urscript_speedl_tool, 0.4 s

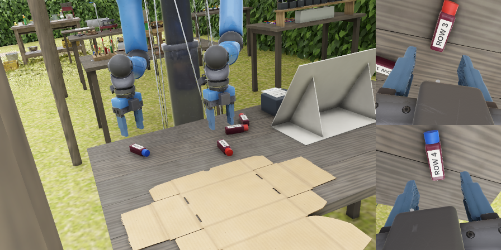R -242 440 1061, 0 100 0, -66 0 -75, 60. L 66 440 1034, 0 100 0, -92 0 -39, 60. Base. Camera 536, -4 39 92, 99 11 0

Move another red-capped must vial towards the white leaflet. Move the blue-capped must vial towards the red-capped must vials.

speedl(in_tool([0.021, -0.003, 0.066, 0.00, 0.00, 0.07]), a=5) # right
rq_move(94) # right
speedl(in_tool([0.031, 0.008, 0.064, 0.00, 0.00, 0.14]), a=5) # left
rq_move(92) # left
set_base([0.000, 0.000, 0.000])
